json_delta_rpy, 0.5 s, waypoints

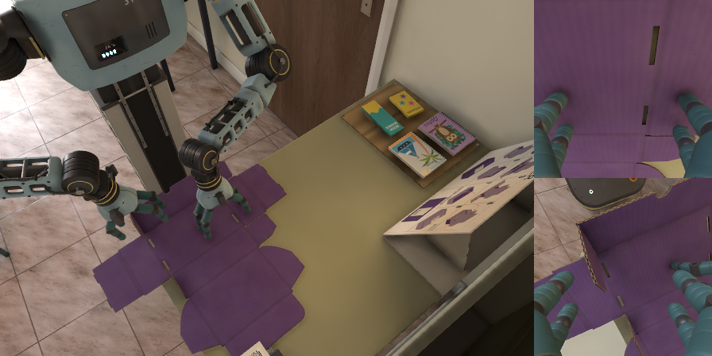R 342 -177 97, 10 21 -97, 32 92 23, 95, tips 19 -55 131, 19 56 131, -19 56 131, -19 -56 131. L 410 -2 13, 22 0 -98, -1 100 0, 107, tips 19 62 131, 19 -61 131, -19 -61 131, -19 61 131. Base. Camera 901 -170 938, -47 29 -83, 59 81 -5

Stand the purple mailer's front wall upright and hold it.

{"right": {"position": {"x": -70.1, "y": 54.7, "z": 3.9}, "rotation": {"roll": -13.2, "pitch": -1.6, "yaw": 17.9}, "grip": 0.86, "thumb": {"thumb_x": 0.0, "thumb_y": -0.7, "thumb_z": -0.1}, "index": {"index_x": 0.0, "index_y": 0.3, "index_z": 0.0}, "middle": {"middle_x": 0.0, "middle_y": 0.3, "middle_z": 0.0}, "ring": {"ring_x": 0.0, "ring_y": -0.3, "ring_z": 0.0}}, "left": {"position": {"x": -0.9, "y": 1.9, "z": -11.4}, "rotation": {"roll": 0.1, "pitch": -0.4, "yaw": -0.1}, "grip": 0.82, "thumb": {"thumb_x": 1.5, "thumb_y": -15.2, "thumb_z": 3.3}, "index": {"index_x": 0.0, "index_y": 23.0, "index_z": 4.0}, "middle": {"middle_x": 0.0, "middle_y": -0.2, "middle_z": 0.1}, "ring": {"ring_x": 0.0, "ring_y": -0.1, "ring_z": 0.1}}, "base": {"forward": 0.0, "left": 0.1, "turn_left": 0.0}}
